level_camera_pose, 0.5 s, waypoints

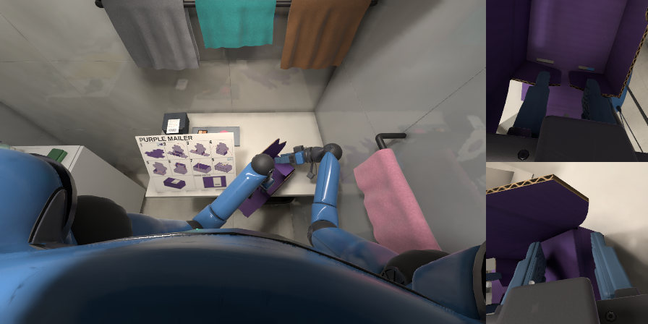R 179 728 414, -76 61 23, 61 52 60, 50. L 80 734 279, 6 100 5, 71 -1 -71, 36. Base. Camera 802, 0 88 48, 100 0 0
R545682354424561523561552560050 L520684320506600505571499429036 B500500500

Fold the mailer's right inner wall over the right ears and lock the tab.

R543690352449571549572503570050 L520688320505600505571500429038
